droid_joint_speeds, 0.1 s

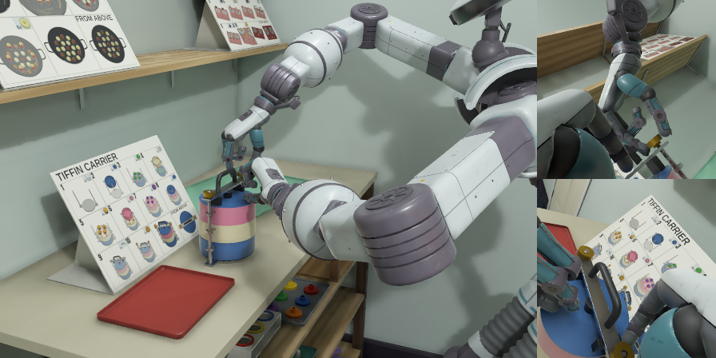R joints 138 38 -118 113 73 -43 49, 706 -21 199, 0 -1 -100, 81 59 0, 14, tips 21 33 153, 23 82 154, 9 54 92. L joints 92 65 -92 126 -60 -25 120, 664 79 181, 66 -51 -56, -32 48 -82, 3, tips 21 -41 153, 24 -75 155, 9 -54 93. Torso joints 456. Base. Camera 280 1416 635, 23 -93 -29, -97 -24 1

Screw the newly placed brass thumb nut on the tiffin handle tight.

[-0.22, -0.01, 0.25, 0.12, -0.60, -0.59, 0.99, 1.00, 0.010, 0.052, -0.010, 0.010, -0.049, -0.010, 0.000, 0.000, -0.019, -0.04, -0.02, 0.00, -0.02, -0.04, 0.00, 0.03, 0.84, 0.000, 0.000, 0.000, 0.000, 0.000, 0.000, 0.000, 0.000, 0.000, 0.011, 0.000, 0.000, 0.00]
